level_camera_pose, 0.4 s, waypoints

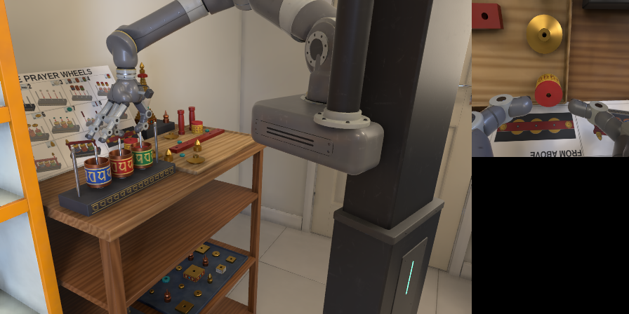R -337 325 1109, -2 100 -4, -54 -4 -84, 46, tips 0 -36 158, 30 125 157, 0 34 161, -30 125 157. Base. Camera 396, 1 34 94, 100 -2 0
R416581527498600496446496416046t500500500i500500500m500500500r500500500 B500500500

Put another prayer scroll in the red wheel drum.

R416587527498600496446496416046r500501500
